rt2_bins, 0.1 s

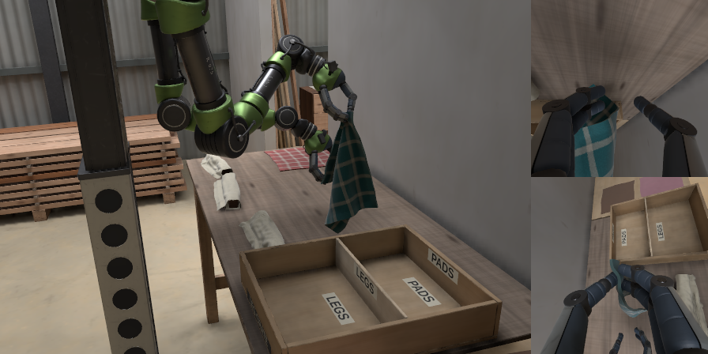R 509 -91 376, 19 -62 -76, -98 -5 -20, 0, tips 0 -7 146, 12 6 147, -12 5 147. L 540 71 142, 22 -53 -82, 97 17 15, 40, tips 0 29 145, 12 -28 147, -12 -28 146. Base. Camera -19 -1272 685, 23 91 -35, 96 -26 -4

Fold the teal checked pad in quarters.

0 127 128 128 127 128 127 255 128 128 128 128 128 128 128 128 128 128 128 128 127 128 128 175 128 128 128 128 128 128 128 128 128 128 128 128
